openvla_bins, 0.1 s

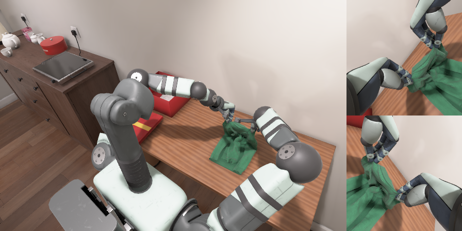R 344 57 963, 1 68 73, 40 -68 62, 0, tips 14 28 104, 18 41 105, 3 39 105, -11 39 102. L 253 18 1014, 21 76 61, -75 53 -40, 0, tips 13 -30 105, 18 -41 105, 4 -39 106, -11 -38 102. Base. Camera 863, -11 -73 -67

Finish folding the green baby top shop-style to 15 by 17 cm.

125 130 126 128 128 128 0 128 128 128 128 128 128 128 128 128 128 128 128 125 130 126 128 128 128 0 128 128 128 128 128 128 128 128 128 128 128 128 128 128 128
